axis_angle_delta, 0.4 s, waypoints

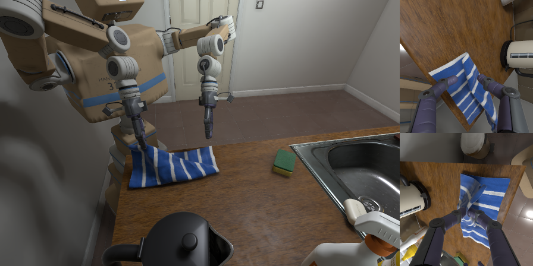R 406 -158 120, 43 -16 -89, -72 53 -44, 0, tips 0 -7 147, 0 7 148. L 511 39 105, 42 -44 -79, 40 -69 60, 37, tips 0 30 146, 0 -25 146. Camera 850 -376 540, -53 57 -63, 73 69 1

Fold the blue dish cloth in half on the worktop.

right position: -0.1 -0.1 0.8; rotation: -0.87 0.26 0.43 0.1; thumb: 0.0 1.5 -0.7; index: 0.0 -2.2 -1.1
left position: -0.1 -4.6 -3.4; rotation: -0.91 0.05 0.41 9.7; gripper: 3.9; thumb: 0.0 -0.1 0.0; index: 0.0 -0.3 0.1
